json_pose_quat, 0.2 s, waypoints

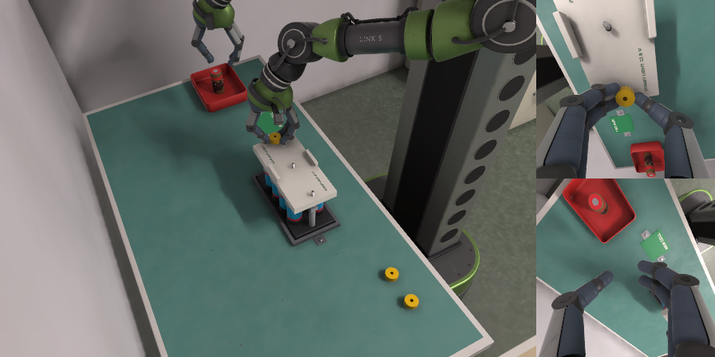R 368 -287 900, 0 0 -100, -85 53 0, 34, tips 0 -26 145, 12 25 147, -12 25 147. L 346 -52 833, -2 2 -100, 95 -32 -3, 17, tips 0 19 145, 12 -16 146, -12 -14 146. Base. Camera 635 619 1557, -24 -60 -76, -90 43 -6
{"right": {"position": [0.368, -0.287, 0.900], "rotation": [0.001, 0.484, -0.875, 0.000], "gripper": 0.034, "thumb": [0.000, -0.026, 0.145], "index": [0.012, 0.025, 0.147], "middle": [-0.012, 0.025, 0.147]}, "left": {"position": [0.346, -0.052, 0.833], "rotation": [0.014, -0.812, -0.584, 0.005], "gripper": 0.017, "thumb": [0.000, 0.019, 0.145], "index": [0.012, -0.016, 0.146], "middle": [-0.012, -0.014, 0.146]}, "base": [0.000, 0.000, 0.000]}

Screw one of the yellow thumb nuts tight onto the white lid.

{"right": {"rotation": [0.000, 0.487, -0.873, 0.001], "thumb": [0.000, -0.026, 0.146]}, "left": {"position": [0.346, -0.053, 0.833], "rotation": [0.001, -0.901, -0.433, -0.001], "gripper": 0.002, "thumb": [0.000, 0.009, 0.142], "index": [0.012, -0.010, 0.144], "middle": [-0.012, -0.010, 0.144]}}
